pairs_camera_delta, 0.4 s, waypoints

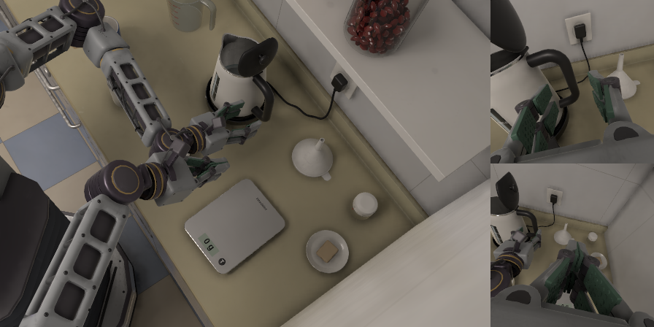R -58 12 994, 67 -12 74, 46 84 -29, 0. L -3 -109 1265, 73 -34 59, 60 74 -31, 58. Camera 1299, 8 -36 -93

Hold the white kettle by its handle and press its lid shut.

R: position x=+0 y=+0 z=+0 | L: position x=+12 y=-7 z=+11
